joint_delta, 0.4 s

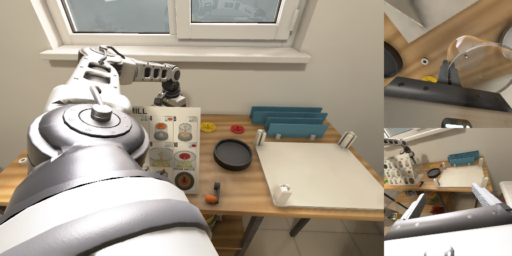R joints 81 58 -93 86 -21 47 -86, 525 -155 1077, 22 91 -34, 97 -23 0, 110. L joints 65 87 -89 59 102 -69 -11, 307 670 908, 0 -1 -100, -33 94 -1, 3. Torso joints 478. Base. Head 62 38. Camera 81 77 1363, 37 69 -62, 88 -47 0

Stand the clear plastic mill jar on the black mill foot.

R500500500499500500500500 L551490552587420423621497 B500500500
